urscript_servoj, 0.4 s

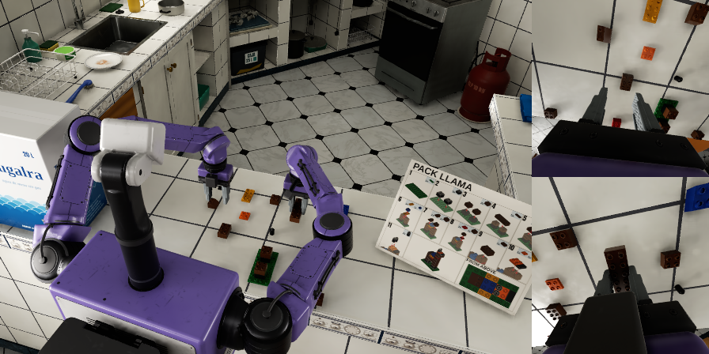R joints 93 18 80 53 -51 -102 61, 649 -148 62, 1 0 -100, 7 -100 0, 30. L joints 132 15 45 89 112 79 30, 526 80 142, 0 0 -100, 9 -100 0, 45. Torso joints 783. Base. Camera -381 -397 1084, 72 25 -65, 34 -94 2
servoj([1.6249, 0.3210, 1.3972, 0.9249, -0.8885, -1.7734, 1.0687]) # right
rq_move(173) # right
servoj([2.2958, 0.2587, 0.7939, 1.5469, 1.9601, 1.3846, 0.5275]) # left
rq_move(132) # left
set_torso([0.783])
set_base([0.000, 0.000, 0.0000])

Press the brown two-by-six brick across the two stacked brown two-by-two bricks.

servoj([1.7481, 0.6001, 1.3553, 1.5845, -0.8847, -1.7499, 1.4244]) # right
rq_move(254) # right
servoj([2.3017, 0.2527, 0.7842, 1.5467, 1.9729, 1.3775, 0.5239]) # left
set_base([0.000, 0.000, -0.0002])
